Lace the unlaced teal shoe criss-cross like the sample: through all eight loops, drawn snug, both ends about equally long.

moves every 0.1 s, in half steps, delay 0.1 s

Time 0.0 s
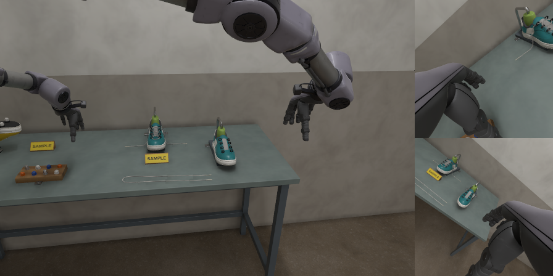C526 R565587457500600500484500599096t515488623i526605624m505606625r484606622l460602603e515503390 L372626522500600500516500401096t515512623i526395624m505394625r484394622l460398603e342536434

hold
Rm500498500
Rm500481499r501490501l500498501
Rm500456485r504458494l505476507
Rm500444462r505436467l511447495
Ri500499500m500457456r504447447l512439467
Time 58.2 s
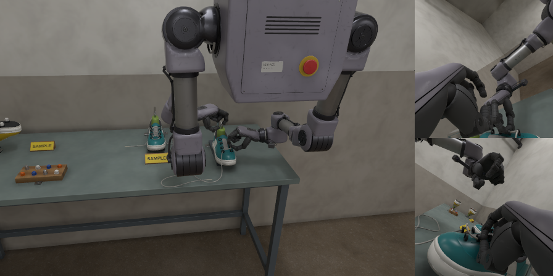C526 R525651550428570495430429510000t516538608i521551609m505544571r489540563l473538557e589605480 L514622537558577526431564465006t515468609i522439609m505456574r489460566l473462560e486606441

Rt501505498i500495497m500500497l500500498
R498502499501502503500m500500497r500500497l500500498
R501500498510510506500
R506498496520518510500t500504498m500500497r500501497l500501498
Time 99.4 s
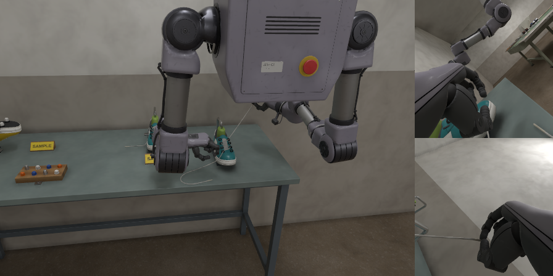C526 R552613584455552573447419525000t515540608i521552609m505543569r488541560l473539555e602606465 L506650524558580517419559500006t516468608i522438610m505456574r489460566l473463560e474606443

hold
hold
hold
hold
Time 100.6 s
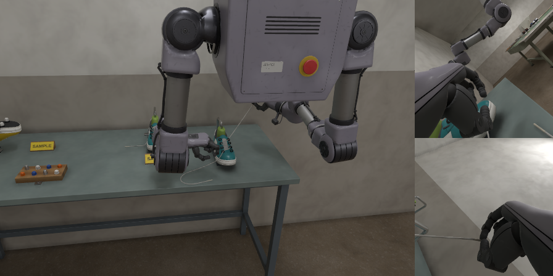C526 R552613584455552573447419525000t515540608i521552609m505543569r488541560l473539555e602606465 L506650524558580517419559500006t516468608i522438610m505456574r489460566l473463560e474606443

hold
hold
hold
hold
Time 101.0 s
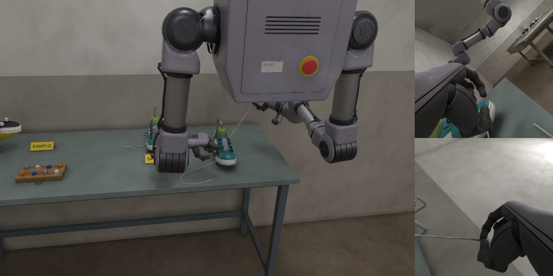C526 R552613584455552573447419525000t515540608i521552609m505543569r488541560l473539555e602606465 L506650524558580517419559500006t516468608i522438610m505456574r489460566l473463560e474606443

hold
hold
hold
hold
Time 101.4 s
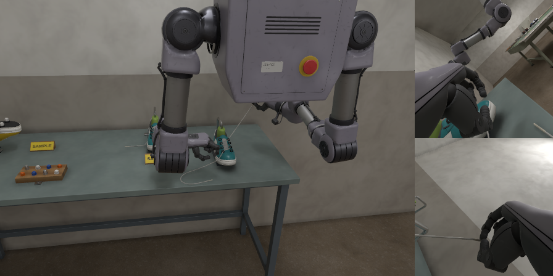C526 R552613584455552573447419525000t515540608i521552609m505543569r488541560l473539555e602606465 L506650524558580517419559500006t516468608i522438610m505456574r489460566l473463560e474606443

hold
hold
hold
hold
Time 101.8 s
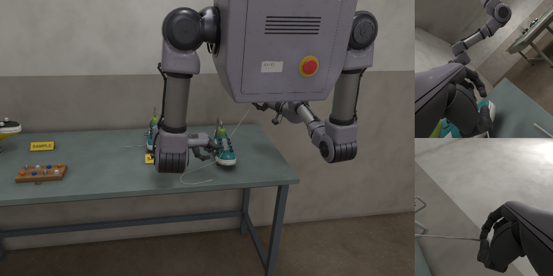C526 R552613584455552573447419525000t515540608i521552609m505543569r488541560l473539555e602606465 L506650524558580517419559500006t516468608i522438610m505456574r489460566l473463560e474606443

hold
hold
hold
hold
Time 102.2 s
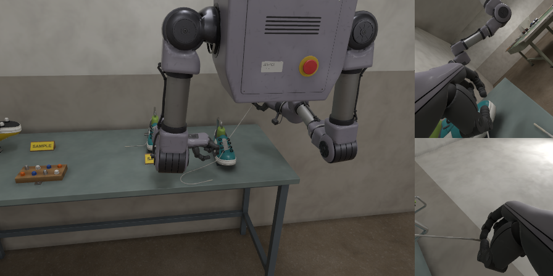C526 R552613584455552573447419525000t515540608i521552609m505543569r488541560l473539555e602606465 L506650524558580517419559500006t516468608i522438610m505456574r489460566l473463560e474606443

hold
hold
hold
L500506506514516501500t500504500i500496500
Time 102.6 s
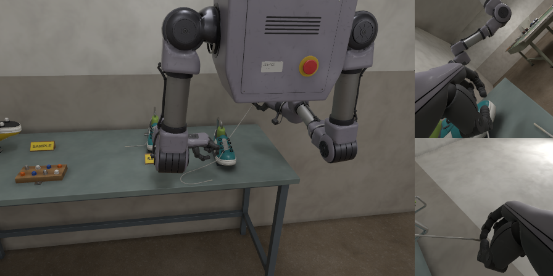C526 R552613584455552573447419525000t515540608i521552609m505543569r488541560l473539555e602606465 L506650524558580517419559500006t516468608i522438610m505456574r489460566l473463560e474606443

L497512514528530505500t500507500i501493500
L496514520535536505500t500507500
L497516518535538505500
L496516516534538507500
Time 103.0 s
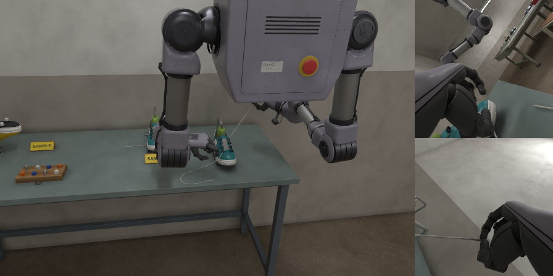C526 R552613584455552573447419525000t515540608i521552609m505543569r488541560l473539555e602606465 L505653527560577521422552533016t515475608i523432610m505456574r489460566l473463560e475605454

L495516517534536507500
L497516518534536507500
L497518518534538507500
L499518519535536505500
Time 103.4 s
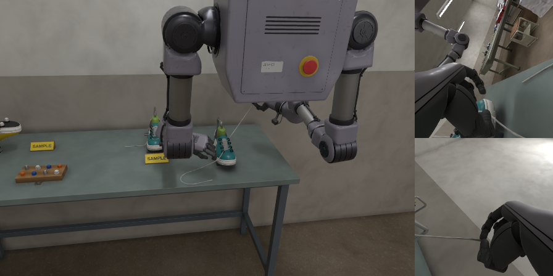C526 R552613584455552573447419525000t515540608i521552609m505543569r488541560l473539555e602606465 L505656531563574523433537564017t515476608i523431610m505456574r489460566l473463560e478604465

L503522520533534504500
L512526518524526505500
R500500500 L522530515513516505500
L527532513506506502500
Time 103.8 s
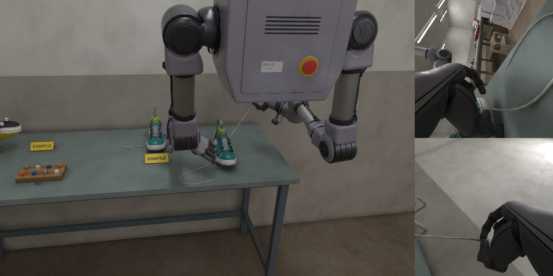C526 R552613585456552573447419525000t515540608i521552609m505543569r488541560l473539555e602606465 L507662535566571524446522582017t515476608i523431610m505456574r489460566l473463560e482602473

L526532510502502501500
L517518507
L506506502
hold
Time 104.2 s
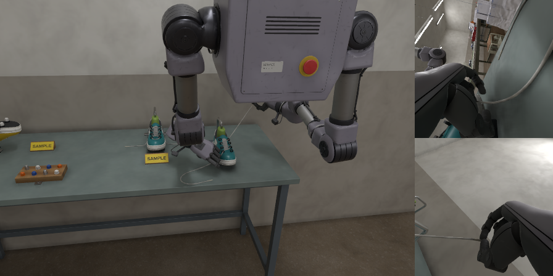C526 R552613584455552573447419525000t515540608i521552609m505543569r488541560l473539555e602606465 L511666536566571524447521582017t515476608i523431610m505456574r489460566l473463560e484600477

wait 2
Lt500498500i500502500
Lt500495500i500505500
Rt501502499i500495496r500500501
Li500505500
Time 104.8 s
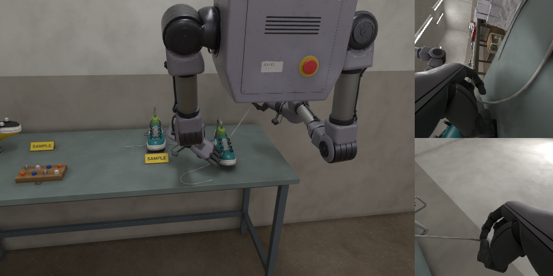C526 R552613584455552573447419525000t515540608i521552609m505543569r488541560l473539555e602606465 L511666536566572524447521582013t515473608i523434610m505456574r489460566l473463560e485600477

Li500505500
Lt500499500i500505500
Rt501504499i500494496m500500499r500500499 Lt500498500i500505500
Lt500497500i500505500
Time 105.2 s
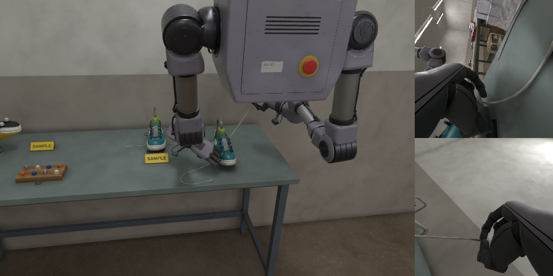C526 R552613584455552573447419525000t515540608i521552609m505543569r489541561l473539555e602606465 L511666536566572524447521582007t516470608i522440610m505456574r489460566l473463560e485600477

Rt501505498i499493495m500501498r500500498l500500499 Lt500496500i500505500
Lt500496500i500505500
Rt501506498i499491494m500501498r500501498l500500498 Lt500496500i500505500
Rt501504499i500494496 Lt500496500i500505500
